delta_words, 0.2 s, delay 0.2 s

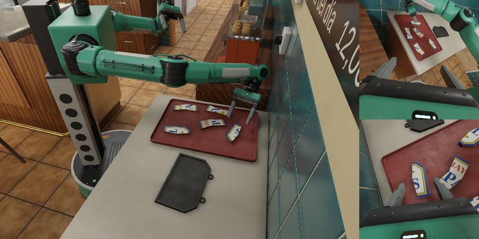R 246 634 763, -36 76 -54, -83 0 55, 72. L -29 393 1185, 25 62 -74, -78 -32 -54, 110. Camera 702, -1 64 77, 100 1 0

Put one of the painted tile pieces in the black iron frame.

R left 10 down 19 near 14 tipaway 0 close 19 L right 0 tipaway 0
